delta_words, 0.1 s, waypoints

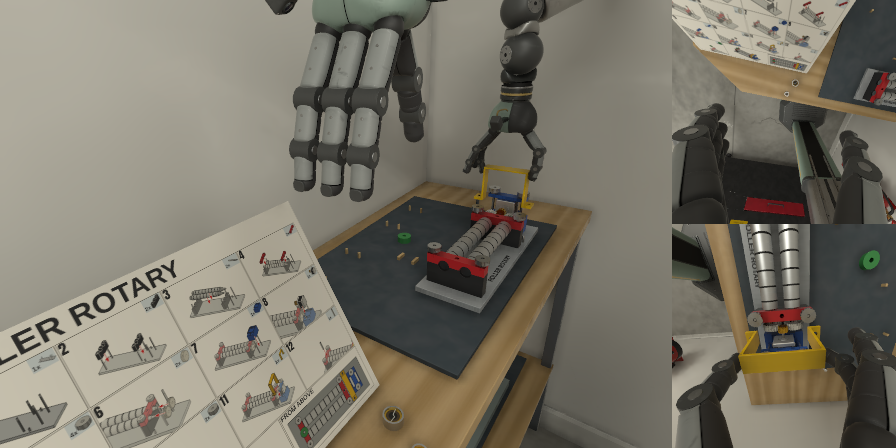R 354 287 840, 0 100 0, -78 0 62, 86, tips 0 -54 145, 23 78 145, 0 50 146, -23 78 145. L 30 84 325, 0 100 1, 53 -1 85, 126, tips 0 76 145, 23 -74 147, 0 -74 147, -23 -74 147. Base. Camera 473, -3 43 90, 100 6 0

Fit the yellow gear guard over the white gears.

R down 16 near 1 tipaway 0 close 15t500513500i500500500m500482499r500500500 L right 0 tipaway 0t500500500i500501501m500500500r500500500 B500500500
